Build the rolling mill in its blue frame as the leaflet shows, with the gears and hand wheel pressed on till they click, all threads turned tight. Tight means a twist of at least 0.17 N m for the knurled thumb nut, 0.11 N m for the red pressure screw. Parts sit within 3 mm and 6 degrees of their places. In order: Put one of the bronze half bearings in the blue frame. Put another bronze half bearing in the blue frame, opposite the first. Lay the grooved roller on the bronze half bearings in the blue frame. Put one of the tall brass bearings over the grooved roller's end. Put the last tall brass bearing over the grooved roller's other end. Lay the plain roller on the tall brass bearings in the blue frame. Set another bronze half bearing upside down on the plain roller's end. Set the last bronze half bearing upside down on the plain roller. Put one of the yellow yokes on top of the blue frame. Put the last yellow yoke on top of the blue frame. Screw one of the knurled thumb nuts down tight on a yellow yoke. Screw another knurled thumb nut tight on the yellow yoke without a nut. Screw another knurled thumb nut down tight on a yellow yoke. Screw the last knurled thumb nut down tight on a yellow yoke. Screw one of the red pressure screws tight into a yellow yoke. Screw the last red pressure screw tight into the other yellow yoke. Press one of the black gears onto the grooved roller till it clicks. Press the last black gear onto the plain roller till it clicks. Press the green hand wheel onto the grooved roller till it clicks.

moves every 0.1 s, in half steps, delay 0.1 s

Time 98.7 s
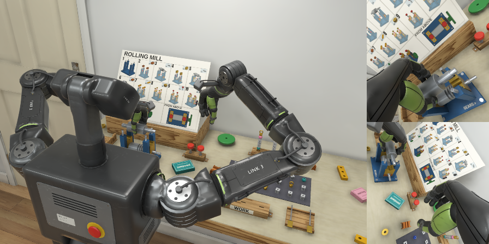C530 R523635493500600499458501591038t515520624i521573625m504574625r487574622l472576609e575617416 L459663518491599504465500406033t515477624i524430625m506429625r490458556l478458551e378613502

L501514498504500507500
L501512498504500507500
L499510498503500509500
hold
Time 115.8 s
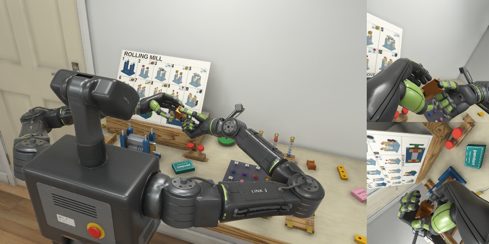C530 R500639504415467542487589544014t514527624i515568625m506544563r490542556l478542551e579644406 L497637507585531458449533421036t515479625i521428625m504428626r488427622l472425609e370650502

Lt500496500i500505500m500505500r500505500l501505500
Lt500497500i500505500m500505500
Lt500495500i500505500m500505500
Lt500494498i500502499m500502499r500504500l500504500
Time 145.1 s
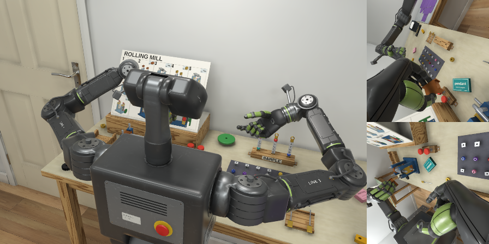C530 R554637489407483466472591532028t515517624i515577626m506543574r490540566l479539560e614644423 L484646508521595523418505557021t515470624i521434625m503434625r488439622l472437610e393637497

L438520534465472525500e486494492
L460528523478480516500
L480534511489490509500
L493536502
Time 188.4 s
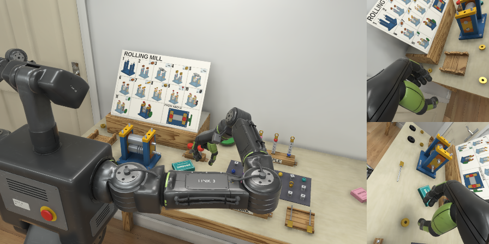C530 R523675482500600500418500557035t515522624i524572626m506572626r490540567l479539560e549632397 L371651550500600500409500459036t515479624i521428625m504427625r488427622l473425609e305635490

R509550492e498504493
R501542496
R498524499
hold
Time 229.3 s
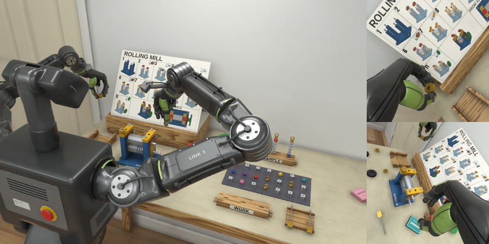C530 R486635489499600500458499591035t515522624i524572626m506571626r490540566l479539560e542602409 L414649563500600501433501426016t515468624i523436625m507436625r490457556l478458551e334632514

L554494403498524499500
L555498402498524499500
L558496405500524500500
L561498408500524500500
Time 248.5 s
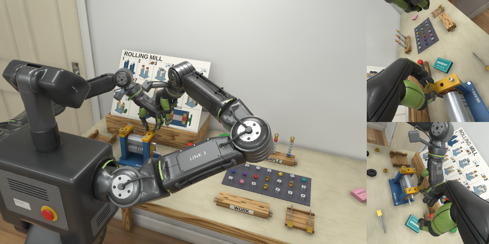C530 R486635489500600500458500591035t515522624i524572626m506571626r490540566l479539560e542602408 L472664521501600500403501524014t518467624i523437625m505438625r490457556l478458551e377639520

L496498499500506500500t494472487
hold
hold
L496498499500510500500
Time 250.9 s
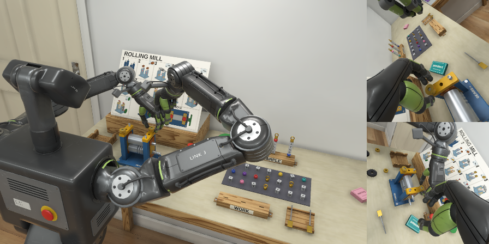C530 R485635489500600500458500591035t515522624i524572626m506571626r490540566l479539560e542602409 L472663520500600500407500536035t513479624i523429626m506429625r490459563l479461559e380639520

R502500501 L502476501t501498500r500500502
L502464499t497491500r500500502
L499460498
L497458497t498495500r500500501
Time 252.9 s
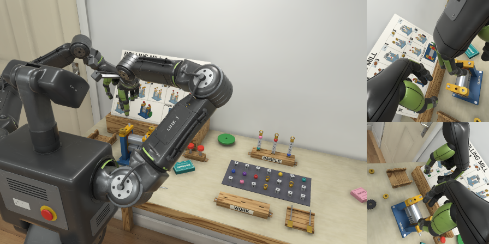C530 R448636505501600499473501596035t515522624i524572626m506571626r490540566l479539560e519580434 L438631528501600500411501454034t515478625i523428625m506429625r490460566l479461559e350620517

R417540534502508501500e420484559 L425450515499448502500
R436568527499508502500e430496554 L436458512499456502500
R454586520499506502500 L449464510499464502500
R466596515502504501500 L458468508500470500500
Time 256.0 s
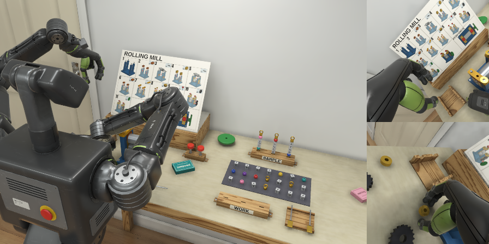C530 R422700516500600500483500599035t515522624i524572626m506571626r490540566l479539560e493616477 L417618533500600500442500419034t515478625i523428625m506429625r490460566l479461559e338610511

hold
hold
Rt500511500i500489500m500489500
Rt501505499i499497499m500497499l500500499
Rt501513497i499493498m500494497r500500497l501500497
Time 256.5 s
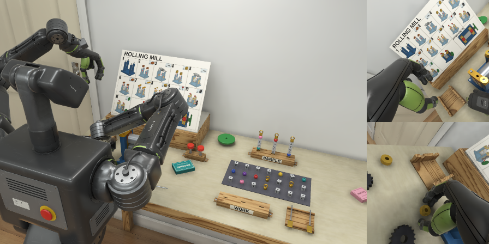C530 R422700516500600500483500599032t515523624i524569626m506569626r490540566l479539560e493616477 L417618533500600500442500419034t515478625i523428625m506429625r490460566l479461559e338611511

Rt502518495i499491498m500492497
Rr500500497l501501497
Ri499492498r500500497l501500497
Rr500500497l501500498
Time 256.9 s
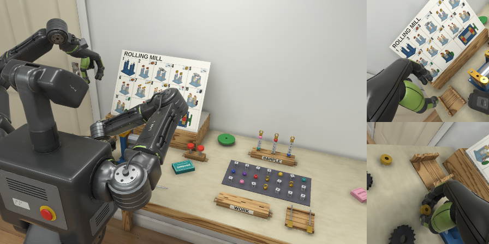C530 R422700516500600500483500599017t515532623i524564625m506563624r490540563l479539557e493616477 L417618533500600500442500419034t515478625i523428625m506429625r490460566l479461559e338611511

Rr500500497l500500498
Rr500500497l500500498
hold
Rr500501498l500501498
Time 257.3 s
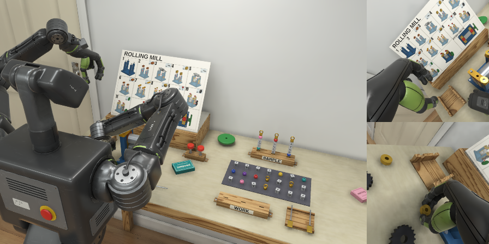C530 R422700516500600500483500599017t515532623i524564625m506563624r491540559l479539553e493616477 L417618533500600500442500419034t515478625i523428625m506429625r490460566l479461559e338611511

R501490498
R501474498
R502450499r499501499l500501499
R507432496500498500500
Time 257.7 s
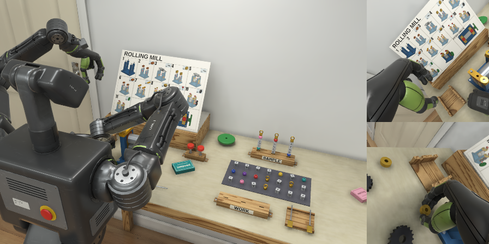C530 R422697516500600500483500599017t515532623i524564625m506563624r491541558l479540552e493615477 L417618533500600500442500419034t515478625i523428625m506429625r490460566l479461559e338611511

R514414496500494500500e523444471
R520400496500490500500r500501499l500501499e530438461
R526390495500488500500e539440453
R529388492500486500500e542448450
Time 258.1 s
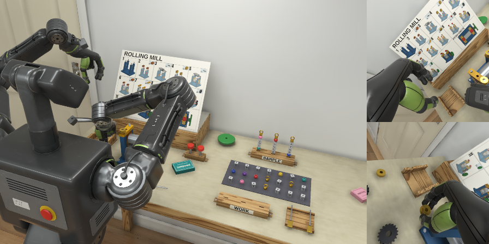C530 R425678515500600500478500598017t515532623i524564625m506563624r490542556l478542551e498604471 L417618533500600500442500419034t515478625i523428625m506429625r490460566l479461559e338611511

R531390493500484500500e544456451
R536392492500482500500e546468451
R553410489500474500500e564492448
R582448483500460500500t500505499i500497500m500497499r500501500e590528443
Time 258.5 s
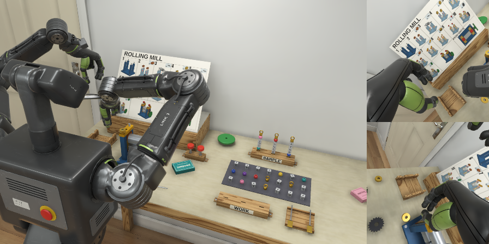C530 R432655514500600501466499594000t517543620i523557623m506558623r490542556l478542551e508594460 L417618533500600500442500419034t515478625i523428625m506429625r490460566l479461559e338610511

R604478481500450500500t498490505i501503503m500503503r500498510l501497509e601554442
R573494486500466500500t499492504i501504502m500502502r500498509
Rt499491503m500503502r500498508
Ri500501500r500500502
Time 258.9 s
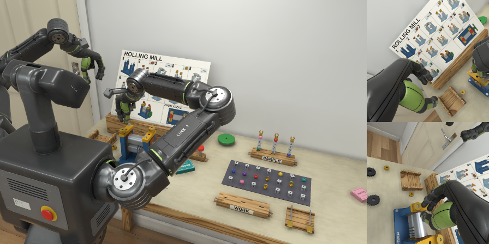C530 R448651511499600501443499582008t515537624i524560625m506559625r490540565l479539559e526601449 L418618533500600500442500419034t515478625i523428625m506429625r490460566l479461559e338611511

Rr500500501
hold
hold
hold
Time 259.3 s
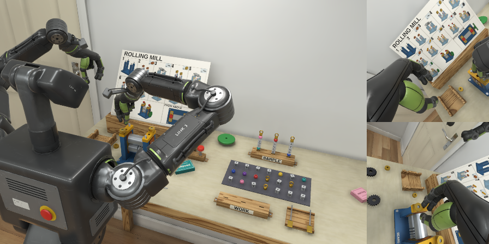C530 R447651512500600501442499582011t515534624i524560625m506560625r490540566l479539560e526601449 L417618533500600500442500419034t515478625i523428625m506429625r490460566l479461559e338611511

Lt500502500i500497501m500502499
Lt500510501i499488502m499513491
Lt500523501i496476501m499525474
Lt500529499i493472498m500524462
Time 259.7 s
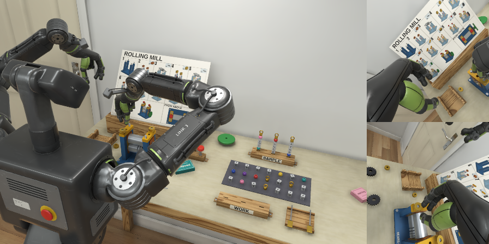C530 R447651512500600501442499582011t515534624i524560625m506560625r490540566l479539560e526601449 L418618533500600500442500419040t515484626i523420627m505438619r490460566l479461559e338611511

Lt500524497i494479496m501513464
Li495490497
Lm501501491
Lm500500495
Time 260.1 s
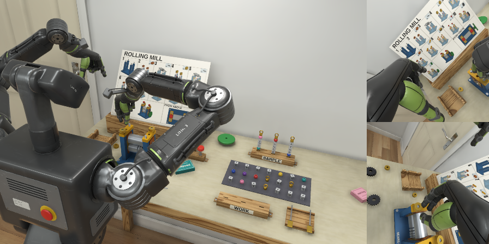C530 R447651512500600501442499582011t515534624i524560625m506560625r490540566l479539560e526601449 L418618533500600500442500419069t515511623i515396624m506457579r490460566l479461559e338611511

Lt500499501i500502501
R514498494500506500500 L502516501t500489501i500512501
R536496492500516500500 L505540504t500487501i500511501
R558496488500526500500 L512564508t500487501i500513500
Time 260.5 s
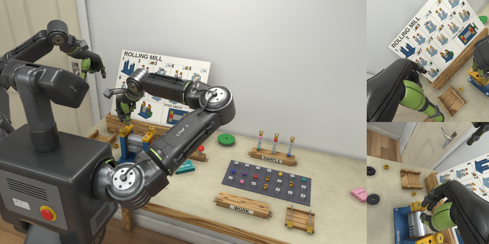C530 R449651511500600501445500584011t515534624i524560625m506560625r490540566l479539560e526601448 L418621533500600500442500419062t515507624i515403625m506457575r490460566l479461559e338611511

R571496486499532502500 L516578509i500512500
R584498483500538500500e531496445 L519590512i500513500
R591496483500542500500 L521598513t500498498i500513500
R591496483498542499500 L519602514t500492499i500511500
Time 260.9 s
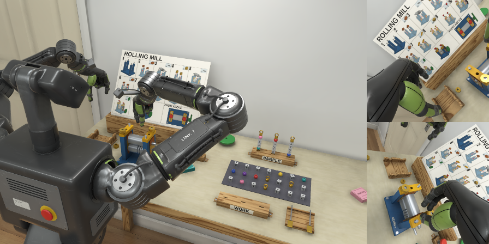C530 R465651509500600501468499595011t515534624i524560625m506560625r490540566l479539560e533601439 L421638536500600500442500418043t515496625i515419625m506457575r490460566l479461559e336620513

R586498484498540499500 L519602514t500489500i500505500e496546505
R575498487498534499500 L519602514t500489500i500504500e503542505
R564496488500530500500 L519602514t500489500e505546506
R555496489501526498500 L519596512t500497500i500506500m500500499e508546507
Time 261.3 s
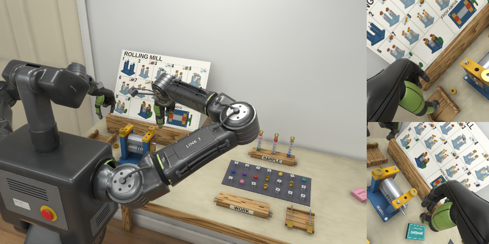C530 R483650506499600500495500600011t515534624i524560625m506560625r490540566l479539560e538603428 L426661540500600500442500418027t515484624i515427625m506457575r490460566l479461559e336630514

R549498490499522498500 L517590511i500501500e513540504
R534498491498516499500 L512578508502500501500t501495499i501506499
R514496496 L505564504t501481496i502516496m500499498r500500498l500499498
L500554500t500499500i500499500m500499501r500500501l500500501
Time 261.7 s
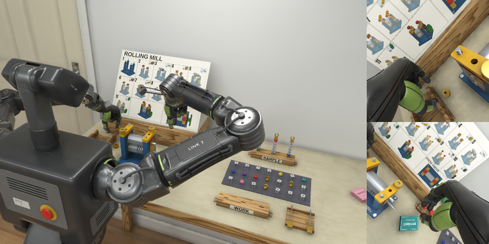C530 R492650505499600500509501600011t515534624i524560625m506560625r490540566l479539560e541603423 L429679542500600500442500418019t515479624i516432625m506457574r490460566l479461559e338638515

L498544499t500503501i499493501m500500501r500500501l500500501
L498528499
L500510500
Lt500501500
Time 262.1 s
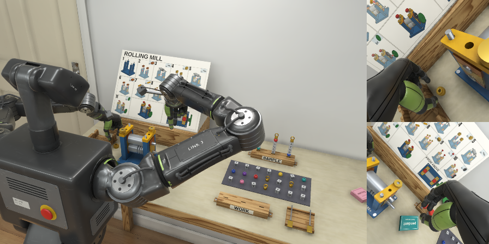C530 R492650505500600499509501600011t515534624i524560625m506560625r490540566l479539560e541604423 L429688543500600500442500418020t515478624i515429625m506457574r490460566l479461560e338643515

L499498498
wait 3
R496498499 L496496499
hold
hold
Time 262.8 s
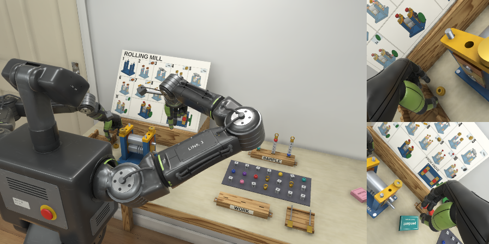C530 R492650505499600499509501600011t515534624i524560625m506560625r490540566l479539560e541603423 L429688543500600500442500418020t515478624i515429625m506457574r490460566l479461560e338644514

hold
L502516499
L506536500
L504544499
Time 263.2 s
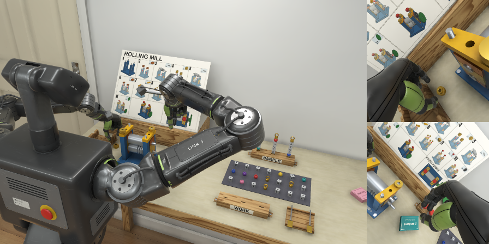C530 R491650505500600499509501600011t515534624i524560625m506560625r490540566l479539560e541603423 L429689543500600500442500418020t515478624i515429625m506457574r490460566l479461560e338644514

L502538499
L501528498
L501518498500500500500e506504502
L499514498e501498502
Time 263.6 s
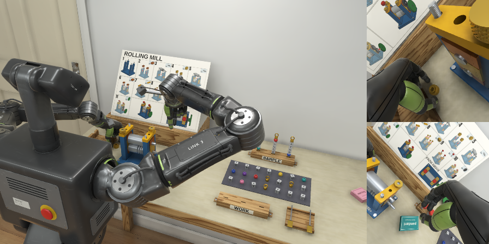C530 R492650505499600499509501600011t515534624i524560625m506560625r490540566l479539560e541603423 L430697543500600500442500418020t515478624i515429625m506457574r490460566l479461560e339648514

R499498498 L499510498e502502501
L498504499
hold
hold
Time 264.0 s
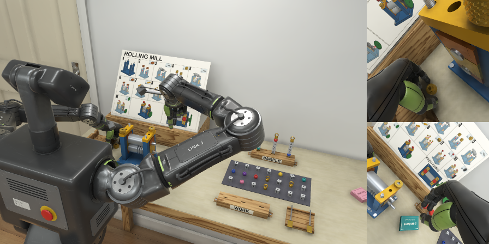C530 R491650505500600499509501600011t515534624i524560625m506560625r490540566l479539560e541604423 L430699543500600500442500418020t515478624i515429625m506457574r490460566l479461560e339648514

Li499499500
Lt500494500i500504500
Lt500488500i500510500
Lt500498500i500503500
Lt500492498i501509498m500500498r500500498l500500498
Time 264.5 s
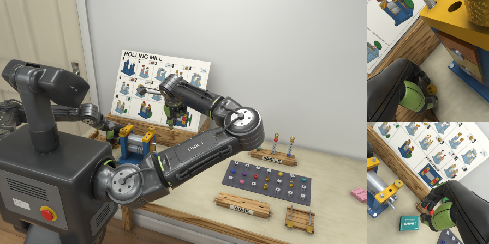C530 R492650505499600499509501600011t515534624i524560625m506560625r490540566l479539560e541604423 L430699543500600500442500418015t515474624i515432625m506457574r490460566l479461560e339648514

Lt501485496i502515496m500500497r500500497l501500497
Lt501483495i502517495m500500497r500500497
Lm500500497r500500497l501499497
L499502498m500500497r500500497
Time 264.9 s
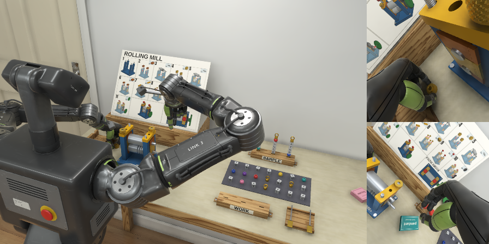C530 R491650505499600499509501600011t515534624i524560625m506560625r490540566l479539560e541604423 L430699543500600500442500418008t515470624i515437625m506457571r490460563l479461557e339649514

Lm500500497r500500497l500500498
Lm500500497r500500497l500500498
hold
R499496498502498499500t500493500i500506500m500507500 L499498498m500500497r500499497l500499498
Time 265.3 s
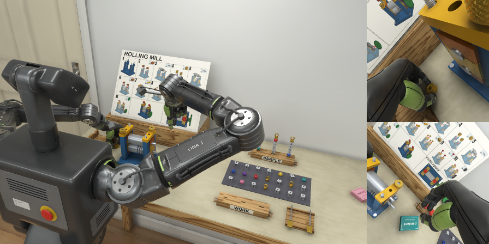C530 R491650505500600499509501600011t515534624i524560625m506560625r490540566l479539560e541604423 L430699543500600500442500418008t515470624i515437625m506457568r490460560l479460554e339649514

R492490493507488492500t500488500i500512500m500512500 L499484498
R484482489512476487500 L499466498t501488497i502512497m500500497l500499498
R480472484518464480500 L501440498498500499500t500493498i501507498m500499498r500499498
R479468479521456477500 L503424497496498501500t500495499i501506499l500499499
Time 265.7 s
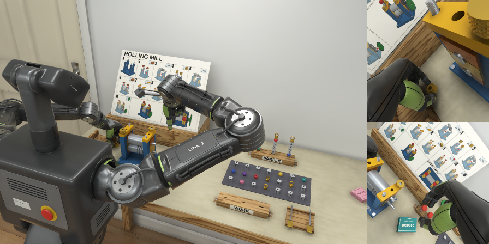C530 R490649504504600504500496600031t515524624i524570625m506570625r490540566l479539560e541604421 L430696543500600500442500418008t515470624i515436625m506457564r490459557l478459552e339647514

R477466479525450474500e508506467 L506408493489498501500r499498499
R475466478525448472500e508506465 L509396492484496499500
R476466476525448472500e508512465 L509388492482494499500
R476466476525448472500e510518466 L511386491480496498500t501492498i501507498r500500501
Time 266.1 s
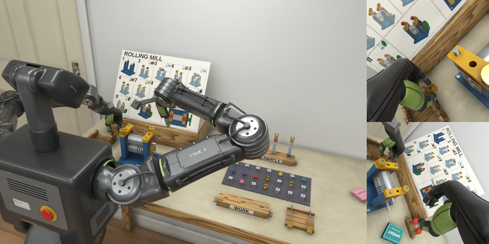C530 R486642501518595526464482591035t515522624i524572625m506572625r490540566l479539560e543605415 L431678542500600492444494418010t515471624i515436625m506456563r490457556l478458551e341639516

R478466477525448472500e510518466 L511388491480496498500
R478466477525446472500 L509386490480496498500
R478466477525446472500 L509388490480496498500
R478468477525446472500 L509388490479496500500e540438499
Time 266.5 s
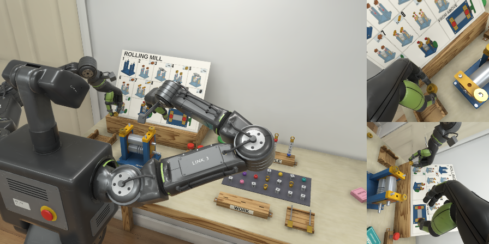C530 R481634497521584551428478566035t515522624i524572625m506572625r490540566l479539560e545609407 L434654539502598478446482418009t515470624i515436625m506456563r490457557l478458551e347628518

R479468479525448472500 L510390488479494500500
R481468480526448470500 L512390487475492499500
R481466480526446470500 L518408480461490497500
R481468480525446472500 L525432474447488497500i501508498
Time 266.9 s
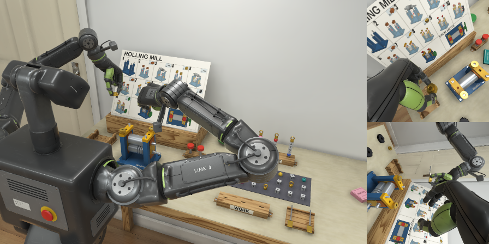C530 R477627493513568572405486529035t515522624i524572625m506572625r490540566l479539560e547614403 L436631536504592462449469420009t515470624i515436625m506456563r490457557l478458551e356615517

R480468482527446473500 L526464468439486496500t501490498i501510498r500500499
R480468482528446471500 L527490466437486496500t501488497i502512497m500499500
R480466482526446470500e502498509 L527506466437486496500t500493499i501508498
R480466484526448470500 L528506462435486495500
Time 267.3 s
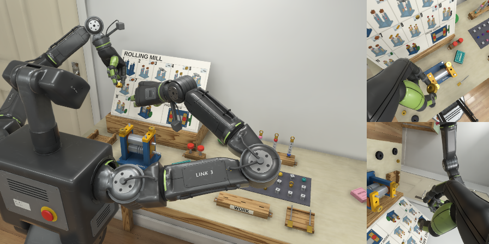C530 R473620490493551586401505489035t515522624i524572625m506572625r490540566l479539560e547617402 L442621529512568428455439435009t515470624i515436625m506455563r490457556l478458551e368614518

R481468486525452474500 L526508462435484495500
R483476489521458477500 L527510460437484496500t501493498i501507498
R479488506515468484500 L527508460437486496500t501492498i501508498e498558508
R478500525510480488500 L525508457437486494500
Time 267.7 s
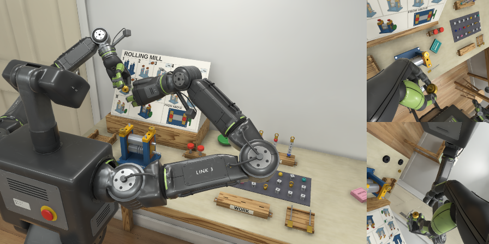C530 R469613487471539587413527458035t515522624i524572625m506572625r490540566l479539560e547616407 L449621520523527406458416466010t515470624i515436625m506455563r490457556l478458551e371625520

R480508532 L522508461441486495500t501490497i502510497
R485510529501498498500 L521508465447488497500t501489497i502512497
R491506516 L517504470457490498500t501487496i502514496
L514504475465492498500t501489497i502512496
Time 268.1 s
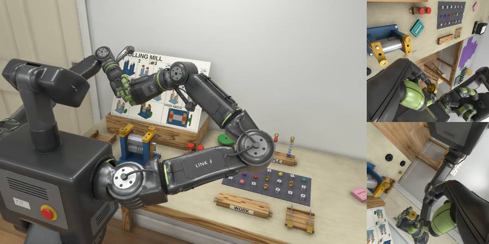C530 R465614493464537586419533452035t515522624i524572625m506572625r490540566l479539560e546614414 L455621512532484406457410500009t515470624i515436625m506455563r490457556l478458551e368639521

R497498497 L509502478474494496500t501494499i501507498
L508502481480496498500
L503500490488498498500
Lt500493498
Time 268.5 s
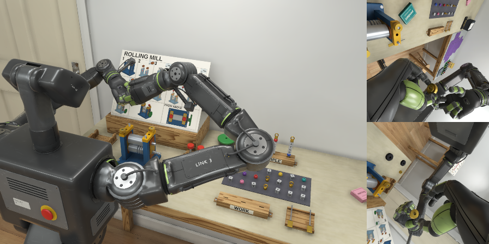C530 R464615493465537586419533452035t515522624i524572625m506572625r490540566l479539560e546614415 L458621508536464414455412517010t515470624i515436625m506455563r490457556l478458551e367647520

hold
hold
R494508513
R489518530
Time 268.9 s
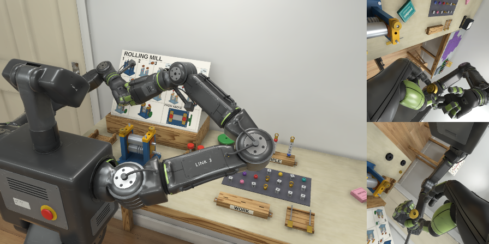C530 R464615493465537586419533452035t515522624i524572625m506572625r490540566l479539560e546614415 L459621508536463414454413519010t515470624i515436625m506455563r490457556l478458551e367648520

R485520537499498502500
R486516533
R488512526 L499498498
R489508517
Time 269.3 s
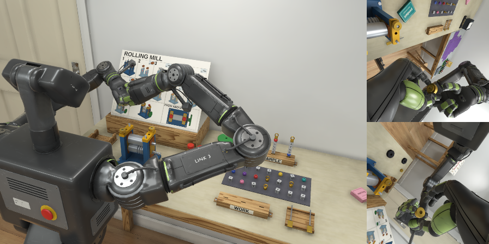C530 R462619501463537585419532451035t515522624i524572625m506572625r490540566l479539560e545615421 L459621508536463414454413519010t515470624i515436625m506455563r490457556l478458551e367648520

R490504512
R493504510
R496502507
Re498496499
